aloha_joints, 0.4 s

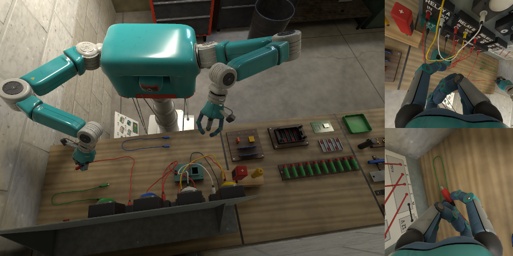R joints 95 58 -90 112 -113 95 132, 505 -286 1006, 39 -46 -79, -39 70 -60, 0, tips 0 22 80, 13 0 124, 0 -7 98, -9 0 122. L joints 126 90 -93 129 -82 66 50, 424 249 1194, 58 -17 -80, 76 -24 60, 0, tips 0 -22 80, 15 0 123, 0 7 98, -15 0 123. Torso joints 443. Base. Camera 712 187 1860, -42 1 -91, 0 100 1
[2.200, 1.570, -1.619, 2.254, -1.425, 1.153, 0.879, 0.00, 0.000, -0.022, 0.080, 0.015, 0.000, 0.123, 0.000, 0.007, 0.098, -0.015, 0.000, 0.123, 1.649, 1.007, -1.569, 1.954, -1.974, 1.662, 2.311, 0.00, 0.000, 0.022, 0.080, 0.013, 0.000, 0.124, 0.000, -0.007, 0.098, -0.009, 0.000, 0.122, 0.443, 0.000, 0.000, 0.000]

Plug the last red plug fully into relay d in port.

[2.200, 1.570, -1.619, 2.253, -1.425, 1.153, 0.878, 0.00, 0.000, -0.023, 0.085, 0.015, 0.000, 0.123, 0.000, 0.017, 0.087, -0.015, 0.000, 0.123, 1.665, 1.005, -1.532, 2.015, -2.028, 1.551, 2.155, 0.00, 0.000, 0.024, 0.085, -0.001, 0.000, 0.117, 0.000, -0.017, 0.087, 0.004, 0.000, 0.114, 0.443, 0.000, 0.000, 0.000]
